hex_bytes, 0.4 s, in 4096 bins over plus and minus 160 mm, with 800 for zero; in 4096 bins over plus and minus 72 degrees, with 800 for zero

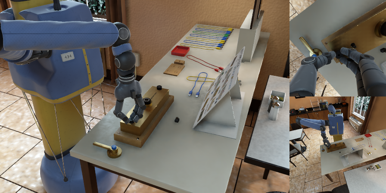R -70 707 985, 3 100 1, 85 -3 52, 12, tips 0 -17 176, 15 17 177, -15 17 177. Base. Camera 816, -1 52 85, 100 1 0

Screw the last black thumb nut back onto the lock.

81980C8068087D1C53FF3800800800800800800800800800800800800
